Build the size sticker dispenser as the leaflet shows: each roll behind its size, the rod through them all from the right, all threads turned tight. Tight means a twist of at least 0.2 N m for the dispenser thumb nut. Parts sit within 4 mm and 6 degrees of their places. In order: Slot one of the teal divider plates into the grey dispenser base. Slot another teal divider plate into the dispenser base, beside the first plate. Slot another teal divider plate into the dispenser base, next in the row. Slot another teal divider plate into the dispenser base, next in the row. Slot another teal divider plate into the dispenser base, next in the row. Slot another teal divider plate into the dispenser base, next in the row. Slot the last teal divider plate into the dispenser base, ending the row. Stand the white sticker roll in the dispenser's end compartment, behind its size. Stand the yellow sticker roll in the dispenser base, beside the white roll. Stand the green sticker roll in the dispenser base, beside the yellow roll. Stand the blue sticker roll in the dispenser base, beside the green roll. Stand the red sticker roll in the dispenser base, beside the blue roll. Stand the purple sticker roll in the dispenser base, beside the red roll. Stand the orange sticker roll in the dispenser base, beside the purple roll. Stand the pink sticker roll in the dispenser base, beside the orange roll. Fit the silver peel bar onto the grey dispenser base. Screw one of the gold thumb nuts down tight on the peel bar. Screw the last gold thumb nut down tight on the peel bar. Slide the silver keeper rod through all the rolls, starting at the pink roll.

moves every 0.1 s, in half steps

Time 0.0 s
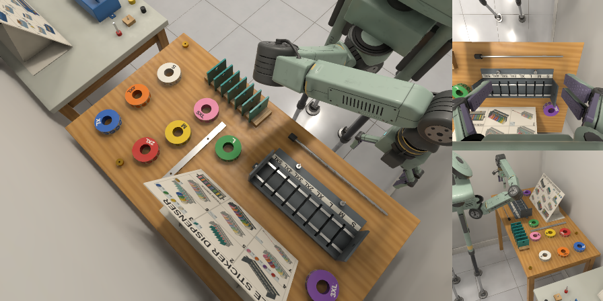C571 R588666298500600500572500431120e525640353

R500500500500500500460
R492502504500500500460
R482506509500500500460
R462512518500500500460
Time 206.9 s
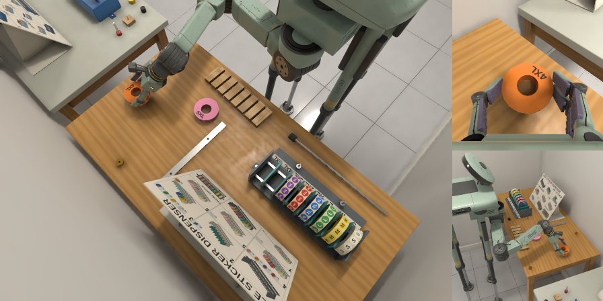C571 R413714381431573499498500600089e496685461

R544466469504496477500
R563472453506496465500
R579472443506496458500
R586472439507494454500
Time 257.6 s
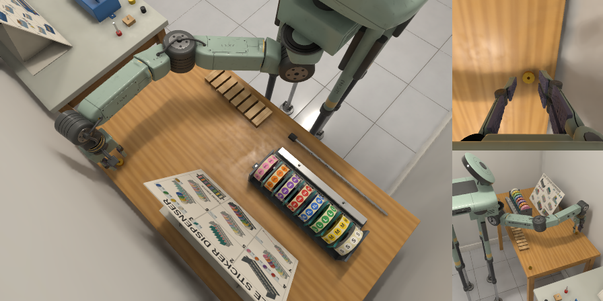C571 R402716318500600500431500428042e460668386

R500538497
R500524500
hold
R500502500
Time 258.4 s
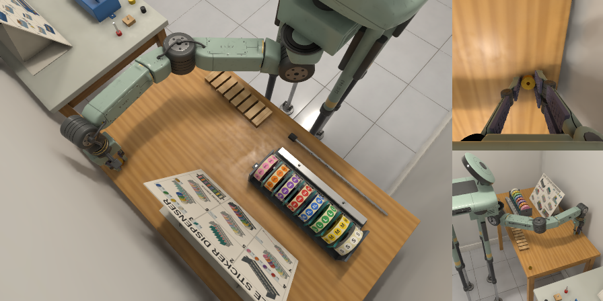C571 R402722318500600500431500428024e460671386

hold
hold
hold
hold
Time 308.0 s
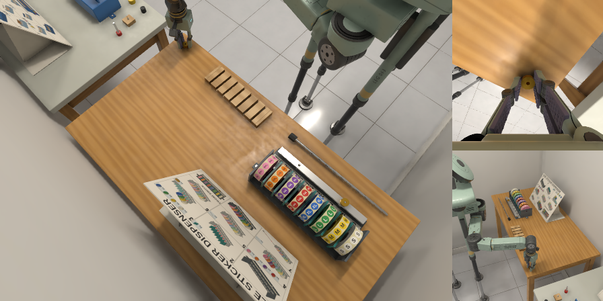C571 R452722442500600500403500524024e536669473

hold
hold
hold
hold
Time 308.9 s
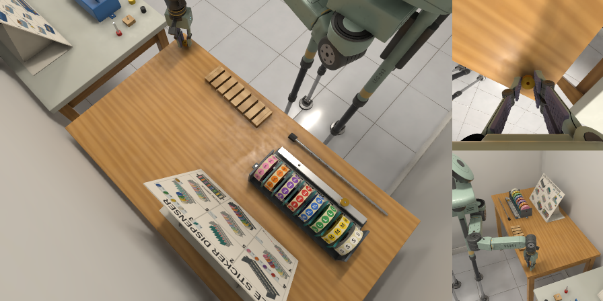C571 R452720442500600500403500524023e537668473

R514474480500484500500
R527482465500472500500
R540492450500460500500
R551496433500448500500
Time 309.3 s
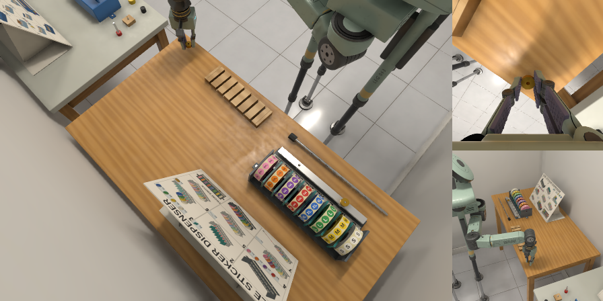C571 R456715436500600500400500508023e539666474

R560494420498438499500
R564494415500434497500
R564496415500432497500
R566496412498432499500
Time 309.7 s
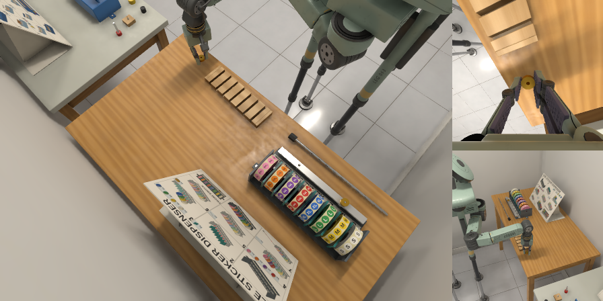C571 R471714416500600501411500455023e539666474

R565494413498434499500
R565494411498432499500
R565494411498432499500
R564494415498432499500e475474477
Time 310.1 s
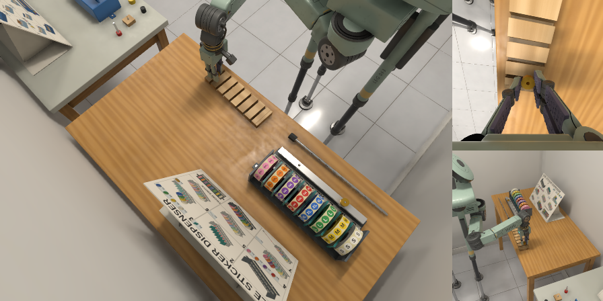C571 R486713397499600500444500417023e535667472

R564494415500434497500e469466469
R566494412500432497500e459484465
R563494412498432499500
R565494411498432499500
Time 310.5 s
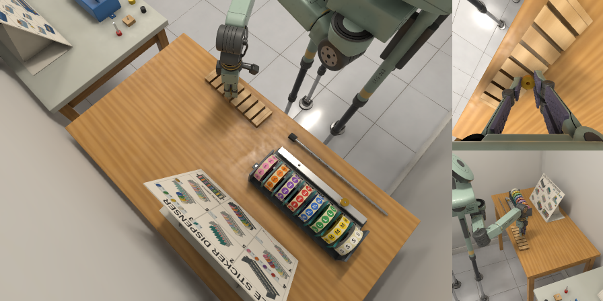C571 R500711378500600501492501400023e527662464

R563494412498432499500
R565496413498432499500
R566496412498432499500
R563494412498434499500
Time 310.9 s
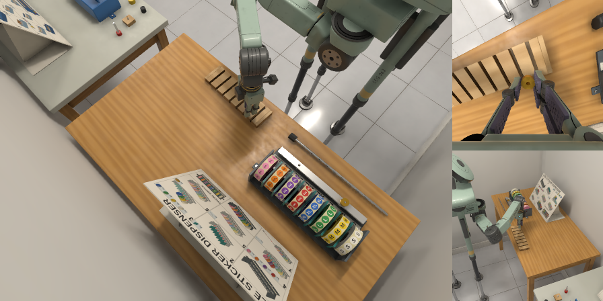C571 R515710359500600500544500410023e513662448

R562494414498434499500
R564494415498434499500e453492398
R565494413498434499500e459490390
R565494413498434499500
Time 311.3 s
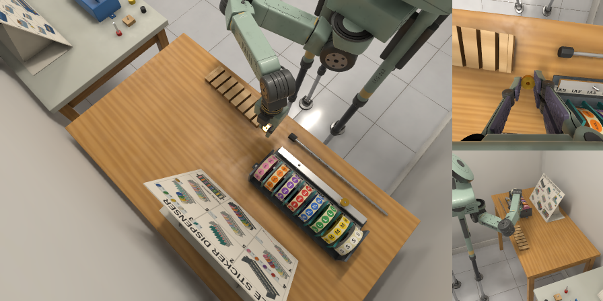C571 R529709340500600501582500443023e502660425

R565496413498432499500
R565496413497432500500
R561494418497436500500
R560494420498438499500
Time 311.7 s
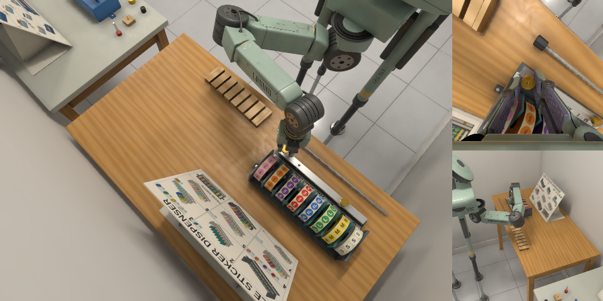C571 R544708321500600500600500491023e498661398

R551496430500446500500
R541496445499458502500
R529498459497470500500
R518506476498482499500
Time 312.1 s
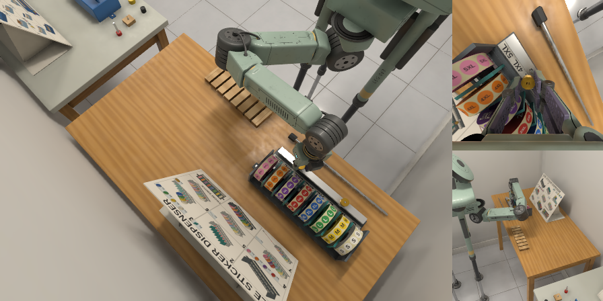C571 R553707308500600500597500524023e500661380

R508514491498492499500
hold
R500502500
R500500500500500500500
hold
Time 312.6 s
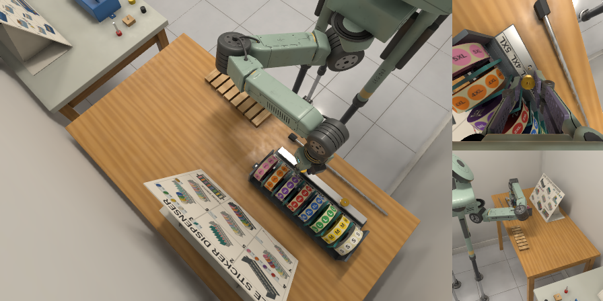C571 R554709307500600500596500528023e500662378

hold
R500500503
R499500504
R498502509
R499502510
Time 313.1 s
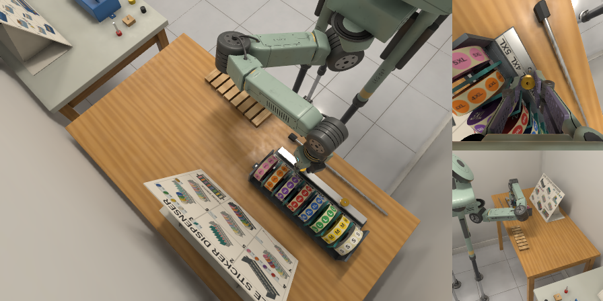C571 R554709309500600500596500528023e499663379

R499502510
R499502510
R499502510
R499502510
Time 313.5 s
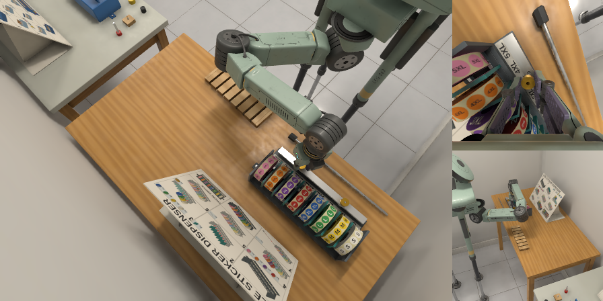C571 R554710311500600500596500528023e499663381

R499502510
R498504509
R499506504
R500508503
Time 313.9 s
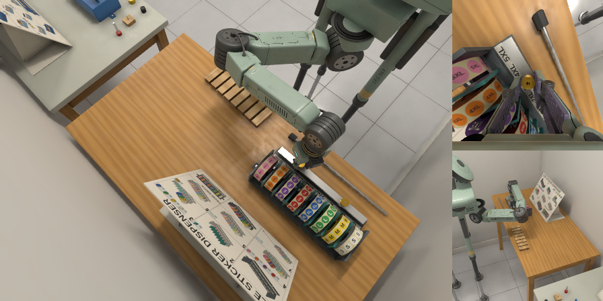C571 R553711312500600500596500528023e498664383

R502510501
R500512500
R500510500e502494501
R500506500e500496503
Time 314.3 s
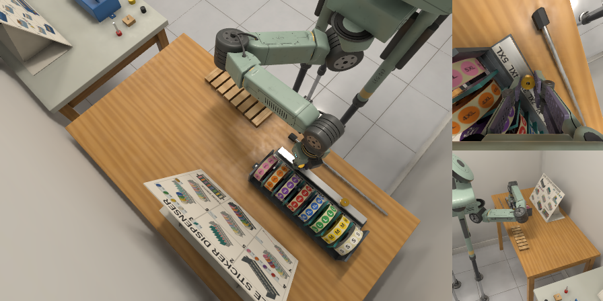C571 R553713312500600500596500528023e498664383

R500502500
R500502500
hold
hold
R500502500500522500500
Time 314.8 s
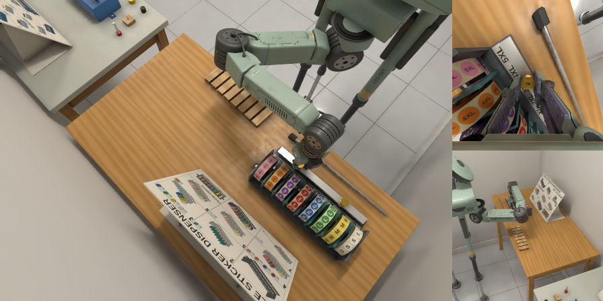C571 R553713312500600500597500526023e498664383

R500502500500546500500
R500502500500572500500
R500502500500594500500
R500502500500602500500
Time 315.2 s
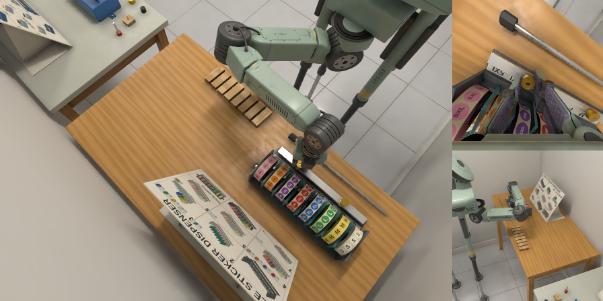C571 R553713312500600500594500467023e499659385

R500502500500604500500
R500502500500604500500
R500502497500604500500e506476505
R500502497500602500500e503492500
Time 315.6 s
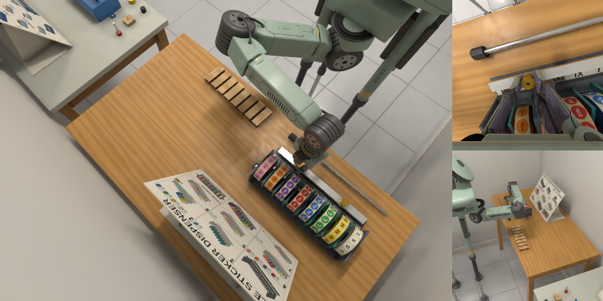C571 R553713312500600500552500415023e501652386

R500502497500604500500e503494500
R500502497500604500500e498504499
R500502497500604500500
R500502497500606500500e498504499
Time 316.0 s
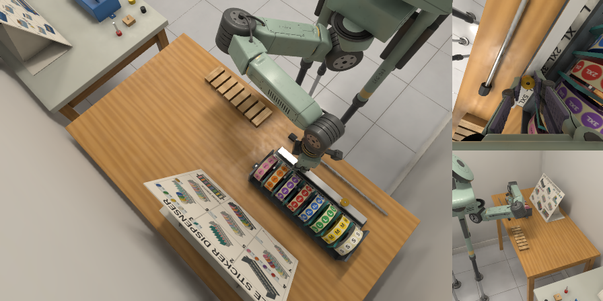C571 R554713313500600500476500403023e502651387

R500502497500606500500e498504499
R497502497500602500500e498502499
R497502497500604500500e498502499
R497502497500606500500e498510496
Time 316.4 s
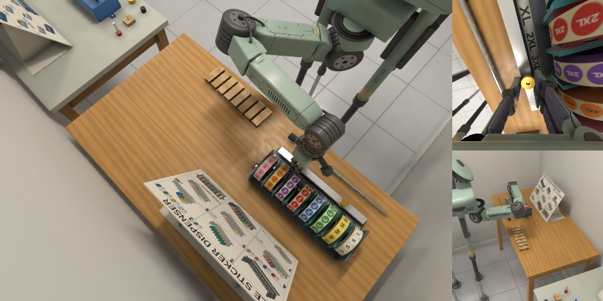C571 R554714313500600500410500457023e501651387

R497502497500606500500e498506499
R497502497500604500500e502496501
R497502497500602500500e498504499
R497502497500604500500
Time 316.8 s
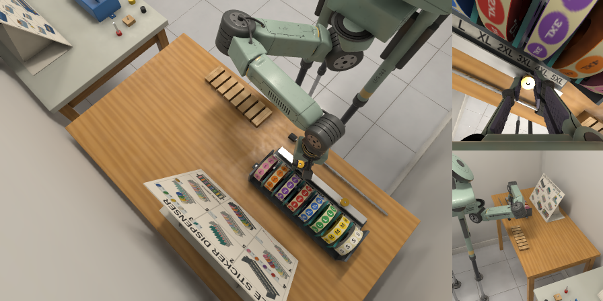C571 R554714312500600500403500525023e501652386

R496502499500606500500e497504503
R496502499500604500500e499504502
R497502500500602500500e499504502
R497502500500604500500e499504502
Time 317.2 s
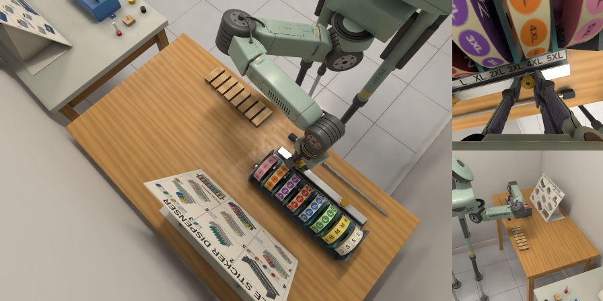C571 R554714312500600500450500587023e502651386

R497502500500604500500e497508500
R497502500500604500500e497506500
R497502500500600500500
R497502500500582500500
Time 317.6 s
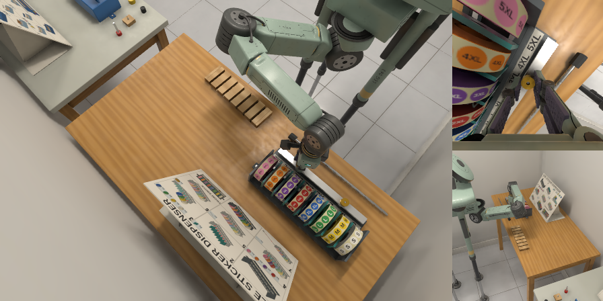C571 R554714312500600500525500597023e502650387

R497502500500560500500
R499502502500532500500
R499502502500510500500
Re498508499
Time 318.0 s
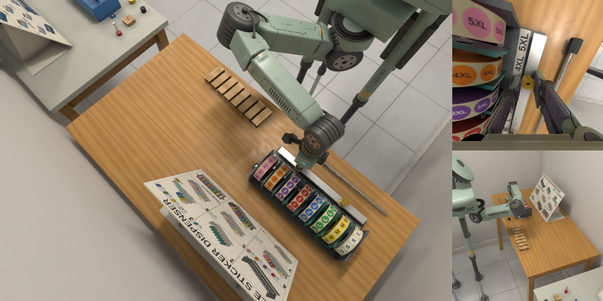C571 R554714312500600500551500586023e503647387

hold
hold
R500500500500500500500
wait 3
R499502502500476500510
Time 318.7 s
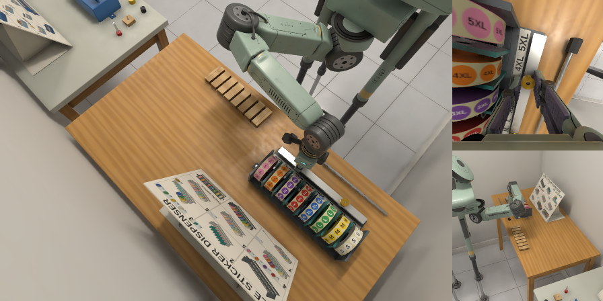C571 R554714312500600500551500586023e503647387

R497502500500450500500
R498502499500426500500
R500500500500408500500
R500500500500396500500
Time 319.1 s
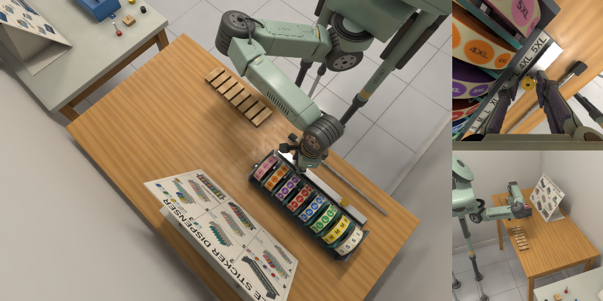C571 R553714312500600500511500599033e501653386

R500500500500394500500e488544490
R500500500500394500500
R500502500499394502500
R500500500499394502500
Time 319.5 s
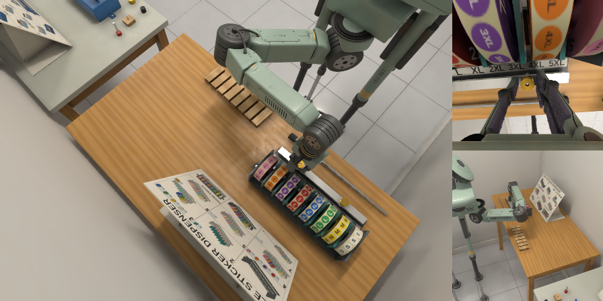C571 R553714312500600500435500576033e499662384

R500500500500396500500e495540488
R500500500500394500500e498520493
R500502500500394500500e503498497
R500500500502396501500
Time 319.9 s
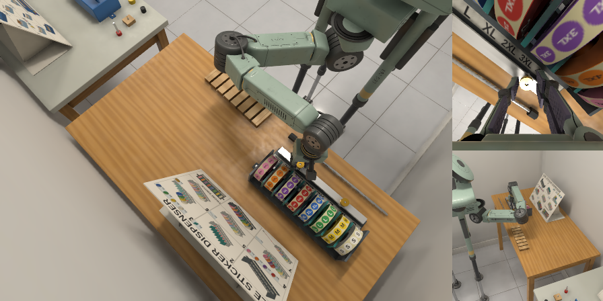C571 R553714312500600500400500497033e498666383

R500500500500396500500e501498498
R500500500500396500500e500492503
R500500500500396500500
R501500498500394500500e500498500
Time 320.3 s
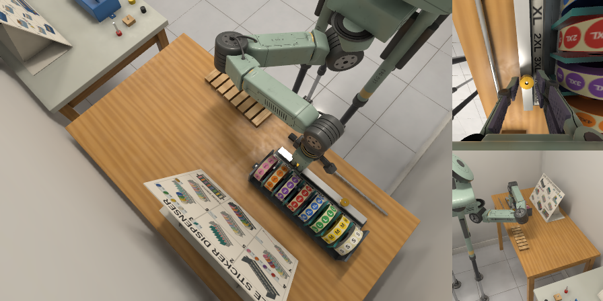C571 R553714312500600500426500432033e498667382

R500500500500396500500e500494503
R500500503500396500500
R500500500500396500500e500494503
R500500497500396500500
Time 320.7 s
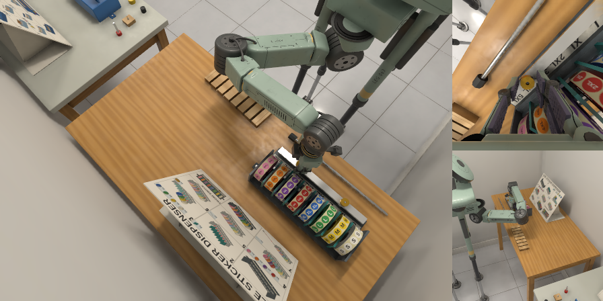C571 R553714312500600500506500400033e498667383

R500500500500394500500e499502502
R500502500500394500500e500494503
R500500500500396500500
R500498500500394500500e501498498
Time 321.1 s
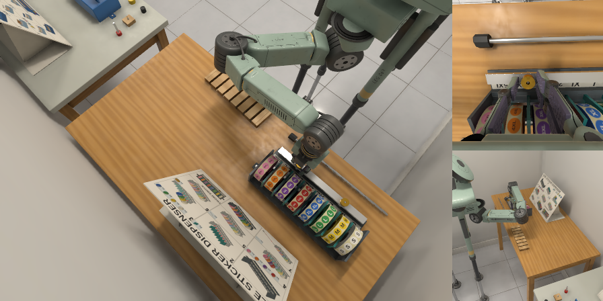C571 R553714312500600500577500436033e498667382

R500500500500396500500e502486504
R500500500500396500500
R500500500500398500500
R500502500500416500500
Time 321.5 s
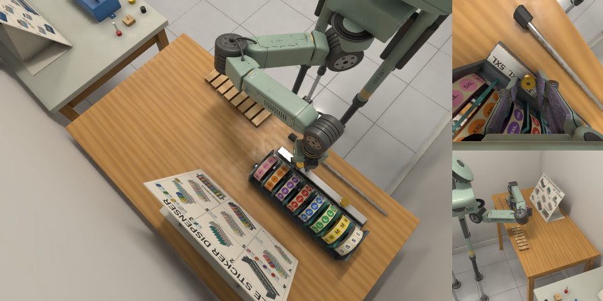C571 R553714312500600500600500509033e498669382

R500500500500444500467
R500500500500492500500
R500500500500536500500
R500500500500572500500
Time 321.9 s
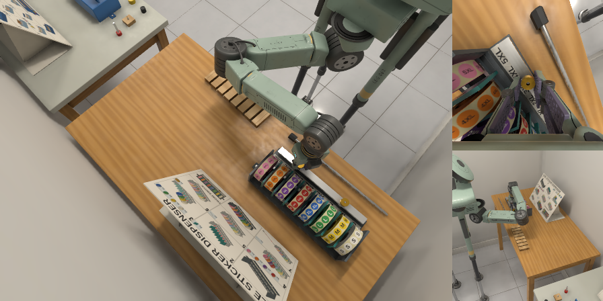C571 R553714312500600500598500520024e498670382

R498500499499598502500
R498500499500606500500
R498500499500608500500
R498500499500608500500
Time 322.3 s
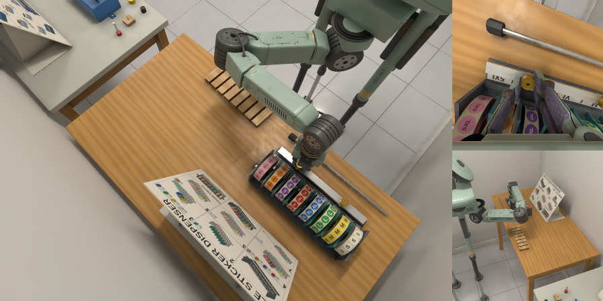C571 R553714312500600500589500455023e499663384

R498500499500606500500
R498500499500606500500
R498500499500608500500
R500500497502610501500
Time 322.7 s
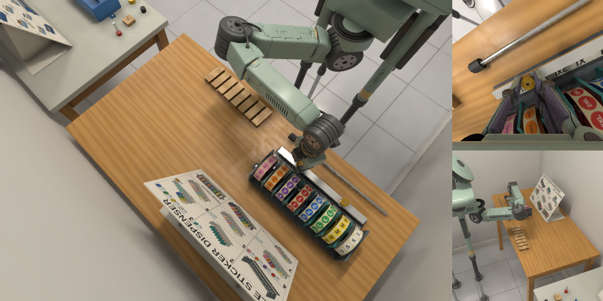C571 R553714313501600500519500402023e500655386

R498500496502608501500e507476501
R497500497500606500500e504490501
R497500497500608500500e498506499
R497500497500608500500e500500500
